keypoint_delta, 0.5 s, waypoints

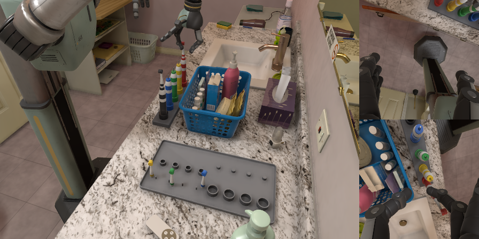R 27 416 933, -12 99 5, -87 -13 48, 25, tips 0 -22 145, 23 99 132, 0 21 147, -23 102 130. L -169 325 1112, 0 100 0, -6 0 -100, 126, tips 0 76 145, 23 -74 147, 0 -74 147, -23 -74 147. Base. Camera 670, 0 64 77, 100 0 0

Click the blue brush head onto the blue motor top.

R512506318494499483526503517t500500500i500504496m500500500r500501499 L500500500499500500499500500 B500500500
